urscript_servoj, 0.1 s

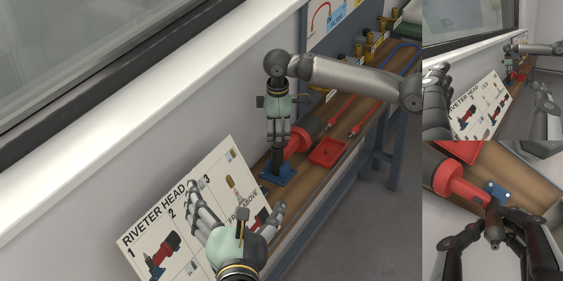R joints 25 1 8 72 -24 -97 -98, 601 -258 151, 0 0 -100, -41 91 0, 24, tips 0 -19 145, 23 12 145, 0 23 147, -23 9 144. L joints -19 57 29 105 -60 47 116, 465 334 484, 41 -91 -7, -90 -39 -21, 126, tips 0 76 145, 23 -74 147, 0 -74 147, -23 -74 147. Torso joints 924. Base. Camera 190 906 1127, 37 -69 -62, -91 -42 -8
servoj([0.4279, 0.0092, 0.1438, 1.2578, -0.4192, -1.6867, -1.7112]) # right
rq_move(207) # right
set_thumb([0.000, -0.019, 0.145]) # right
set_index([0.023, 0.012, 0.145]) # right
set_middle([0.000, 0.023, 0.147]) # right
set_ring([-0.023, 0.009, 0.144]) # right
servoj([-0.3377, 0.9900, 0.5108, 1.8266, -1.0431, 0.8289, 2.0270]) # left
rq_move(0) # left
set_thumb([0.000, 0.076, 0.145]) # left
set_index([0.023, -0.074, 0.147]) # left
set_middle([0.000, -0.074, 0.147]) # left
set_ring([-0.023, -0.074, 0.147]) # left
set_torso([0.924])
set_base([0.000, 0.000, 0.0000])

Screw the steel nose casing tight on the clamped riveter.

servoj([0.4087, 0.0115, 0.0898, 1.2857, -0.2026, -1.6902, -1.3990]) # right
rq_move(238) # right
set_thumb([0.000, -0.008, 0.140]) # right
set_index([0.023, 0.013, 0.145]) # right
set_middle([0.000, 0.011, 0.144]) # right
set_ring([-0.023, 0.010, 0.145]) # right
servoj([-0.3365, 0.9910, 0.5090, 1.8248, -1.0426, 0.8293, 2.0264]) # left
set_base([0.000, 0.000, 0.0004])
